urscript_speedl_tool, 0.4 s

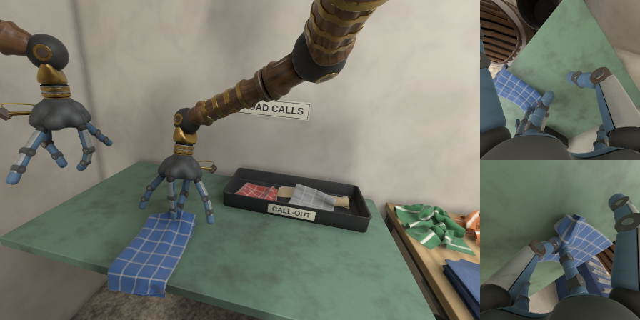R -175 430 630, -8 94 -32, -24 -34 -91, 0, tips 0 -12 182, 115 0 177, 0 8 183, -116 0 177. L -457 278 619, 0 100 0, -97 0 22, 40, tips 0 30 179, 146 0 158, 0 -29 179, -146 0 157. Base. Camera 485, 2 36 93, 100 -6 0

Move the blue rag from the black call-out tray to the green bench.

speedl(in_tool([0.000, -0.062, -0.024, -0.01, 0.00, 0.00]), a=5) # right
rq_move(255) # right
set_thumb([0.000, 0.000, 0.000]) # right
set_index([0.000, 0.000, 0.000]) # right
set_middle([0.000, 0.000, 0.000]) # right
set_ring([0.000, 0.000, 0.000]) # right
speedl(in_tool([0.000, 0.000, 0.000, 0.00, 0.00, 0.00]), a=5) # left
rq_move(203) # left
set_thumb([0.000, 0.000, 0.000]) # left
set_index([0.000, 0.000, 0.000]) # left
set_middle([0.000, 0.000, 0.000]) # left
set_ring([0.000, 0.000, 0.000]) # left
set_base([0.000, 0.000, 0.000])
